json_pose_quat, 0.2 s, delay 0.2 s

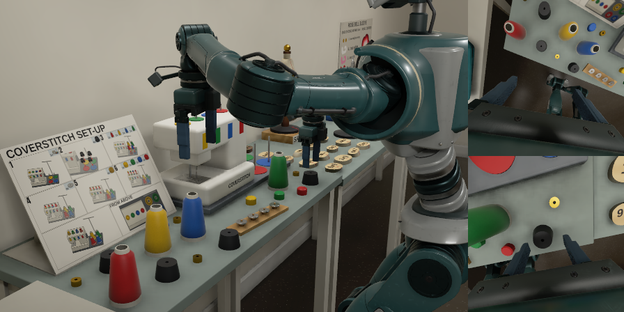R 402 -320 72, 1 0 -100, 1 -100 0, 66. L 356 356 297, 0 -1 -100, 17 -99 1, 110. Base. Camera -267 1211 599, 51 -81 -30, -85 -53 0
{"right": {"position": [0.402, -0.320, 0.072], "rotation": [0.002, 1.000, 0.003, 0.003], "gripper": 0.066}, "left": {"position": [0.356, 0.356, 0.297], "rotation": [0.004, 0.997, 0.083, -0.002], "gripper": 0.110}, "base": [0.000, 0.000, 0.000]}

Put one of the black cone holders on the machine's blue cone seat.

{"right": {"position": [0.400, -0.317, 0.065], "gripper": 0.059}}
